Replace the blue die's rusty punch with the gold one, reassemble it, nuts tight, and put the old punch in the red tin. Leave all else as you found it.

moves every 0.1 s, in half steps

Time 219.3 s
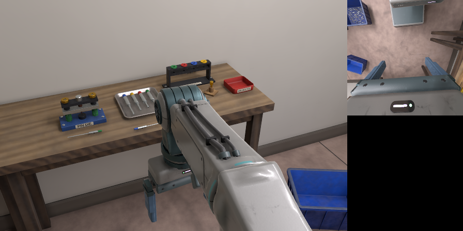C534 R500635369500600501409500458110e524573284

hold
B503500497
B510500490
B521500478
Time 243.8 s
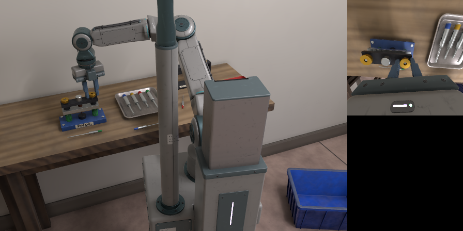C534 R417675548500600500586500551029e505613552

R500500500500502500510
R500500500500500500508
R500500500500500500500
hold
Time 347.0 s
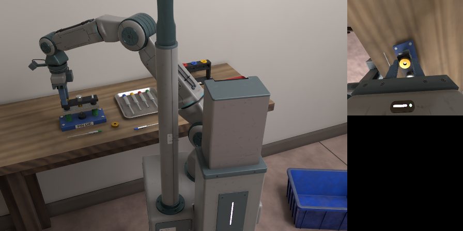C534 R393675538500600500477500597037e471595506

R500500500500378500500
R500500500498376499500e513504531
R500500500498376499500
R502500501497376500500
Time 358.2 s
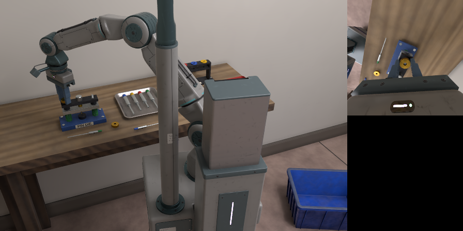C534 R392675538499600500431500573029e473595510

R502500501501624498500
R502498501501622498500
R502498501501584498500
R502498501501538498500
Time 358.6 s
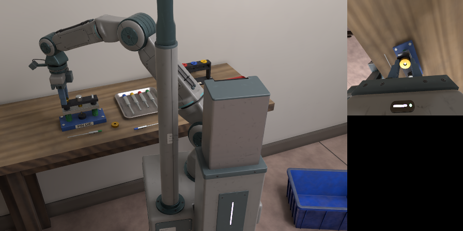C534 R392675538500600500495500600029e471595505

hold
hold
R502498501500498500510
R502498501500498500508
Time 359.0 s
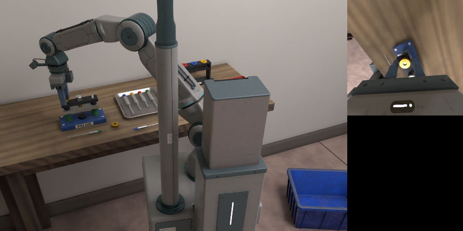C534 R392675538500600500496500600039e471595505

R503500500500496500500
R500500497501460498500
R500500500500412500500
R500500500500382500500
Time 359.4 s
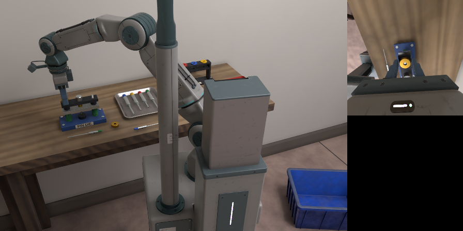C534 R392675538500600500457500590037e471595506

R502500501498376499500e514506532
R500500500498376499500
R502500501497376500500
R501500498499376502500
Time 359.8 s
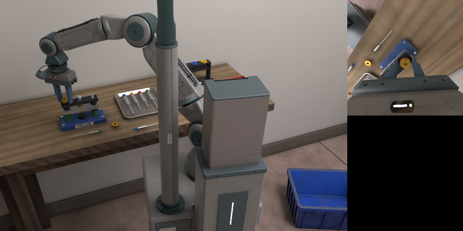C534 R393675538500600500403500524037e474596512

R501500498500376500500
R500500500500376500500
R500500500498376499500
R500500500498376499500
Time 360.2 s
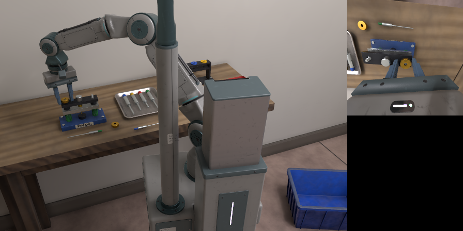C534 R393675538500600500420500440037e476597517

R499500502498376499500
R500500500500374500500e510514534
R502500501500374500500
R502500501498376499500
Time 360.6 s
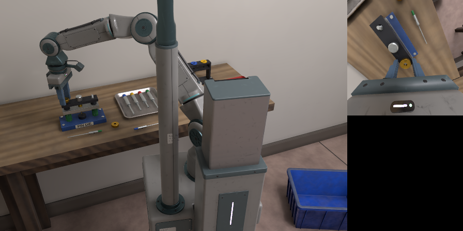C534 R393675538500600500497500400037e478600524

R501500498498376499500
R500500500497376500500
R500500500499376502500
R500500500500376500500e507522532
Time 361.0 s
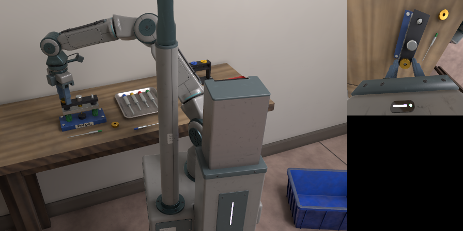C534 R393675538500600500576500435037e479603529

R501500498500376500500
R500500500498376499500
R500500500500376500500
R500500500500376500500
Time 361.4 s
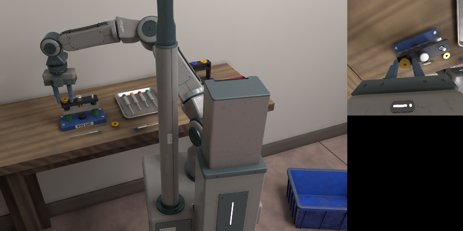C534 R393676538500600500598500518037e480608535

R500498500500378500500e504528529
R500500500500416500500
R500500500500462500463
hold
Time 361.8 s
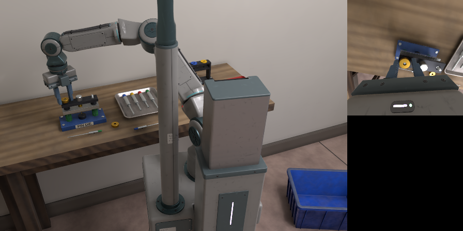C534 R393675538500600501578500563029e481612539

hold
hold
R502500501500504500500
R502500501500542500500
R502500501500588500500
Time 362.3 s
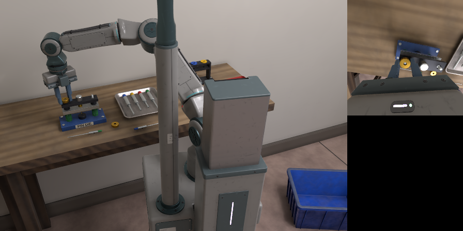C534 R393675538500600500584500554029e481611539

R502500501500618500500
R502500501500626500500
R502500501500626500500e497478473
R502500501502626501500
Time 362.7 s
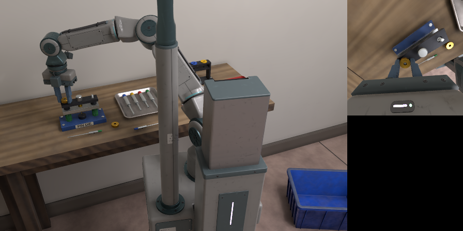C534 R392675538500600500596500473029e480606533

R502500501503626500500
R502500501501626498500
R503500502501626498500e494482474
R504500501501626498500
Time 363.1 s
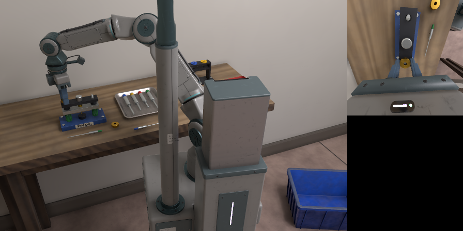C534 R392675538500600500539500408029e479602527

R504500501501626498500
R504500501501626498500
R504500501501626498500
R503500500501626498500
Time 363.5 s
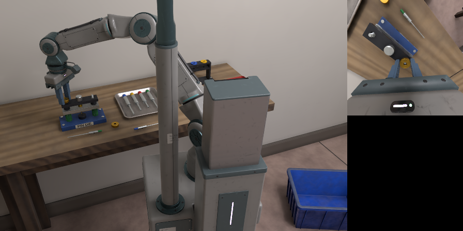C534 R392676538499600499453499412029e477599521

R503500500501624498500e491492474
R503500500501624498500
R503500500501624498500
R503500500501626498500
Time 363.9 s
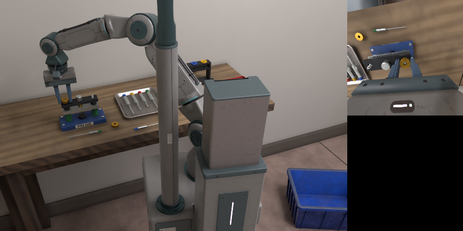C534 R392676538499600500402499481029e475597515

R503500500501626498500
R503500500501624498500
R503500500501612498500
R502500501501598498500
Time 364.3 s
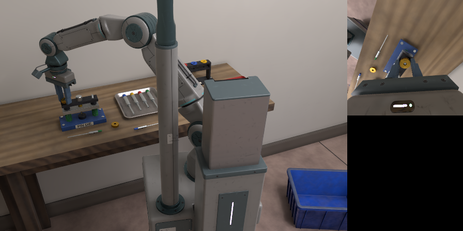C534 R392676538500600500421500561030e473596509

R503500500500588500500
R501500498500586500500
R500500500500586500500e495498489
R498500499500582500500
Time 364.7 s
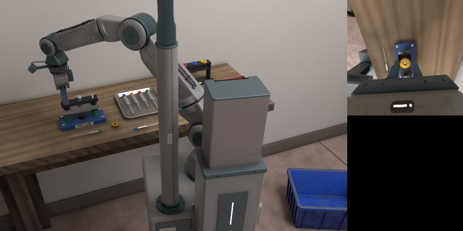C534 R392676538500600500470500595030e472595506

R500500500500560500500
hold
hold
hold
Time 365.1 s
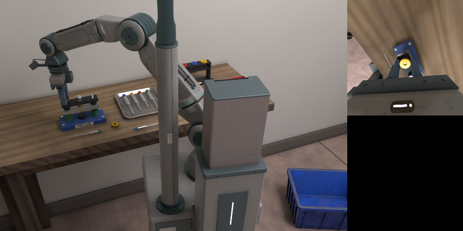C534 R392676538500600500495500600029e471595505

R502500501500514500500
R502500501500524500500
R500498500500530500500
R500498500502530501500
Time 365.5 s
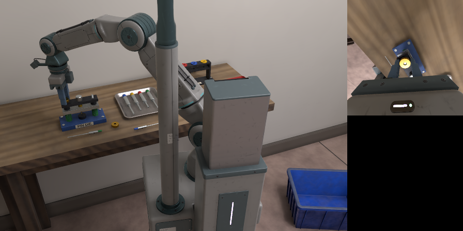C534 R392676538500600499507501600029e471595504

R500498500502522501500
hold
hold
hold
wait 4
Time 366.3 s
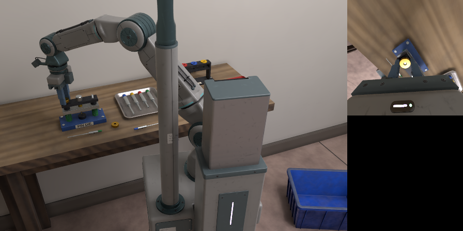C534 R392676538500600500516500599029e471595504

R500498500500502500515
hold
hold
R500500500
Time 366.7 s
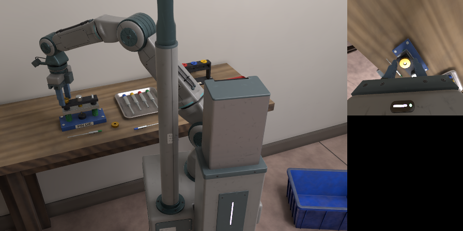C534 R392675538500600500517500599044e471595504

R502488501500492500500
R502466501500476500500
R518454498500454500500
R551460494498430499500
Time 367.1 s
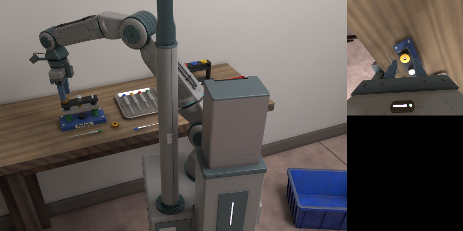C534 R395669538499600500494500600044e473593504

R580476490498416499500
R596490489500412500500
R601498488500410500500
R604502488498410499500
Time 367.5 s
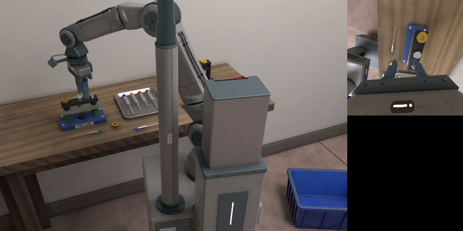C534 R414667536499600500436499577044e489583501

R604504488498410499500
R601510488498408499500
R591528488498406499500
R572556492498406499500
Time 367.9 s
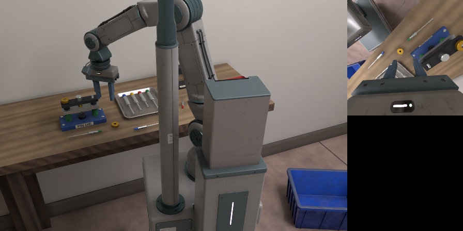C534 R434671533500600500402500521044e504577496

R545578495498412499500
R521588498500424500500
R506582499500442500500
R501564498500458500500
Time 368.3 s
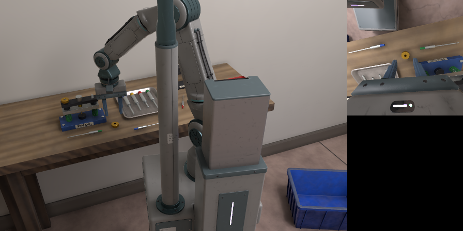C534 R438688533500600500404500472044e503578500

R500540500500476500500
R500516500500490500500
hold
hold
R500500500
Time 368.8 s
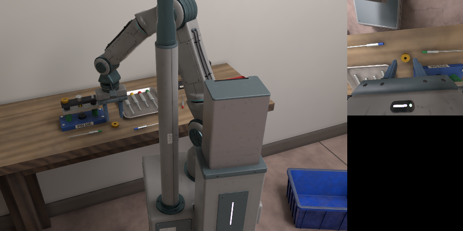C534 R438692533500600500406500465044e501579502

hold
hold
R500502500
hold
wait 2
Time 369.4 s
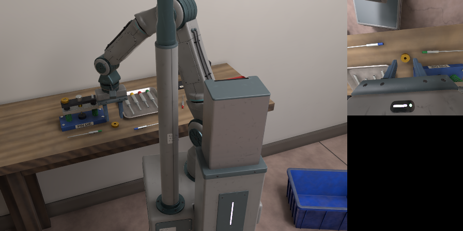C534 R438692533500600500406500465044e500579502

R500518500
R501536498
R501544498
R501536498
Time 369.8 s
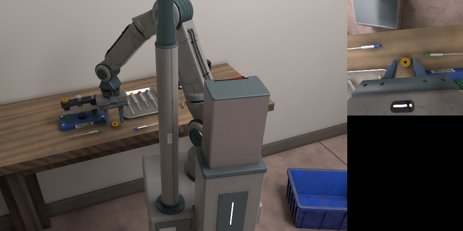C534 R438699533500600500406500465044e498581505

R500522500
hold
hold
R500500500500500500460
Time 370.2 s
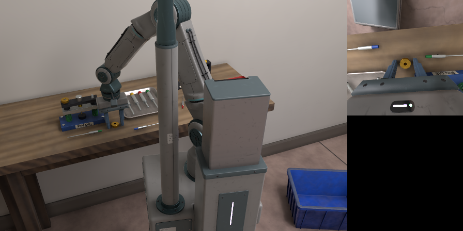C534 R438701533500600500406500465044e496582506

R500500500500500500460
R500500500500500500460
R500500500500500500490
R500500500500500500490
R500498500500500500490
hold
hold
R500500500
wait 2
R500476500
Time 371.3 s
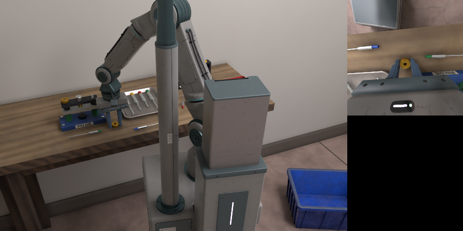C534 R438701533500600500406500465029e496582506

R500448500500496500500
R500420500500476500500
R500404500500450500500
R499398502498424499500
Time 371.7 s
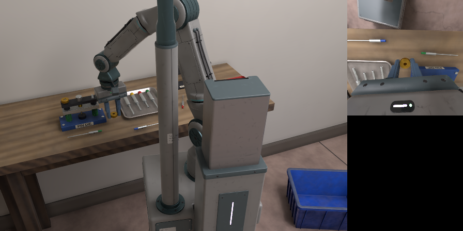C534 R438686533500600500414500449029e503578500

R498402503498406499500
R489424509498394499500
R481444513499390502500
R476464517499390502500
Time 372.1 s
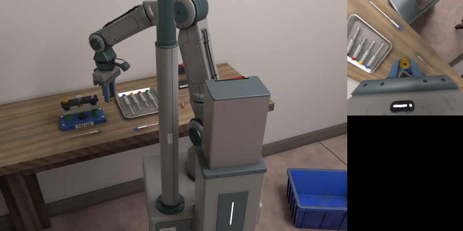C534 R436670534500600500469500405029e508576497

R473476520500390500500
R469488523500390500500
R466494525500388500500
R464498526500388500500
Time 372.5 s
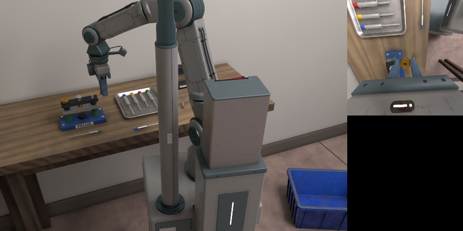C534 R430666539500600500546500411029e505579504

R463502525500390500500
R463504525499390502500
R463504525499390502500e486530558
R466502525500390500500
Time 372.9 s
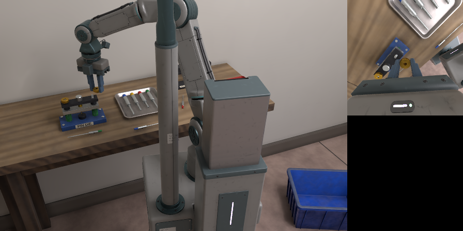C534 R422667544500600500596500470029e502584515

R467506523500390500500
R476514517499396502500
R486522510499408502500
R495518504500444500500
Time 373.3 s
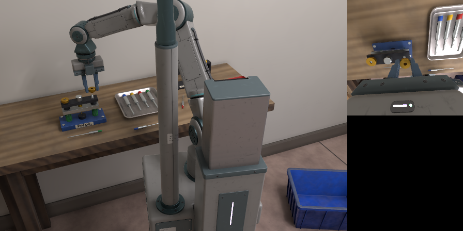C534 R417669548500600500591500542029e500590525

R498508499500478500500
hold
hold
R500506500
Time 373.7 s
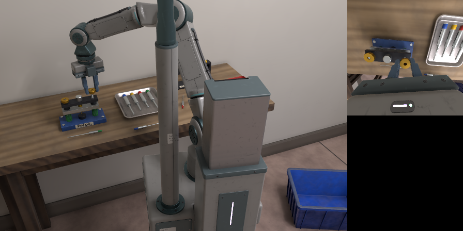C534 R417671548500600500586500551029e500591526

R500516500
R501522498
R501520498
R503514500
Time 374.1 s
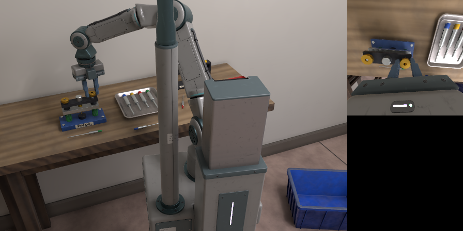C534 R417674548499600500586500550029e499591527

R503506500
hold
hold
R503506500501550498500
R503506500501600498500
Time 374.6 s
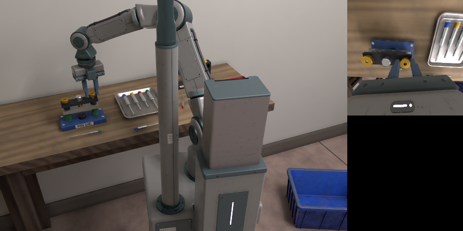C534 R417674548499600500592500540029e499591526

R503506500501624498500
R503506500501624498500
R503506500501626498500
R503506500500626500500
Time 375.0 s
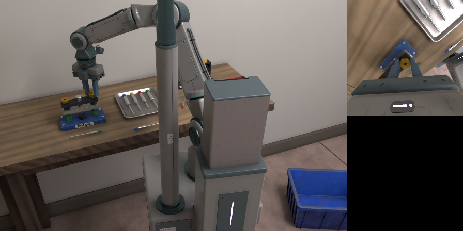C534 R417674548500600500589501455029e496588520

R501504498500626500500
R501504498500626497500
R501504498501626498500
R500504500500626500500
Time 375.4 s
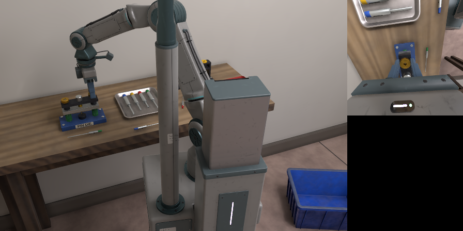C534 R417674547500600500522500402029e493587514

R500504500500626500500
R502504501500628500500
R502504501500628500500
R502504501501626498500
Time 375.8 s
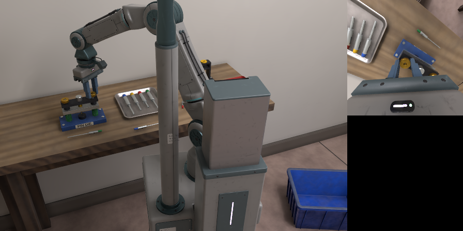C534 R417674547500600500437500422029e490586510

R502502501501626498500
R502502501501626498500
R502502501501626498500
R502502501501626498500
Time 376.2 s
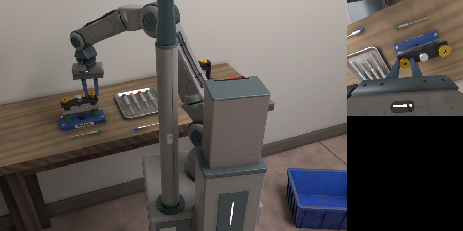C534 R416674547499600499400499499029e488585506

R502502501501626498500
R502502501501626498500
R502502501501624498500
R502502501501624498500
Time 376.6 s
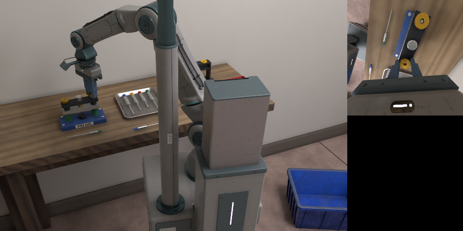C534 R416674547499600500437500578029e485585502

R502500501501624498500
R503500500501618498500
R503500500501576498500
R503500500501530498500
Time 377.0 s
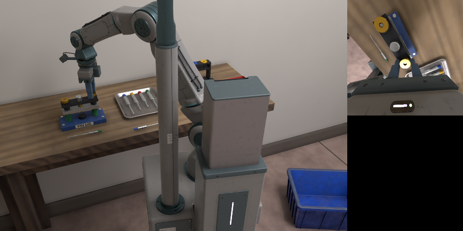C534 R416674547499600500508500600029e483585498

hold
hold
R500500500500500500500
hold
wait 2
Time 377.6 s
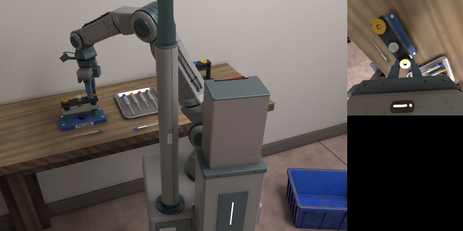C534 R416674547499600500511500599029e483585498

R500500500500500500510
R500500500500500500508
R500500500500496500500
R503500500500458500500
